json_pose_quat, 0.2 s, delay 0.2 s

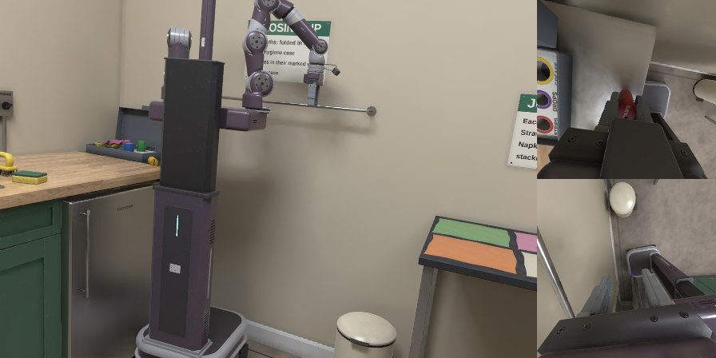R 173 -388 1273, 0 0 -100, -100 -1 0, 54. L 311 301 980, 19 -2 -98, -11 -99 0, 29. Base. Camera -1624 -807 1270, 94 30 -18, 32 -94 9
{"right": {"position": [0.173, -0.388, 1.273], "rotation": [0.002, -0.710, 0.704, 0.000], "gripper": 0.054}, "left": {"position": [0.311, 0.301, 0.980], "rotation": [0.004, 0.994, -0.056, 0.098], "gripper": 0.029}, "base": [0.000, 0.000, 0.000]}

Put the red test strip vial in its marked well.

{"right": {"rotation": [0.002, -0.710, 0.704, -0.001]}, "left": {"position": [0.311, 0.304, 0.988], "rotation": [0.005, 0.994, -0.056, 0.097], "gripper": 0.024}}
